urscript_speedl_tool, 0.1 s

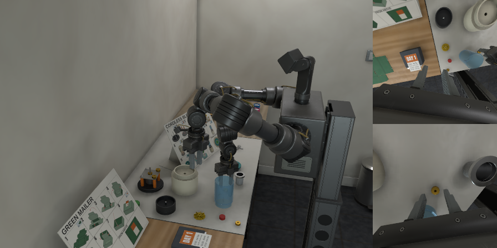R 199 1046 1558, 0 100 0, 93 0 38, 44. L 39 766 1288, 0 100 0, 66 0 75, 35. Base. Camera 1092, 0 42 91, 100 0 0

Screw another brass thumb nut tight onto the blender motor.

speedl(in_tool([0.000, 0.005, 0.079, 0.00, 0.00, 0.00]), a=5) # right
rq_move(154) # right
speedl(in_tool([0.000, 0.000, 0.000, 0.00, 0.00, 0.00]), a=5) # left
rq_move(173) # left
set_base([0.000, 0.000, 0.00])
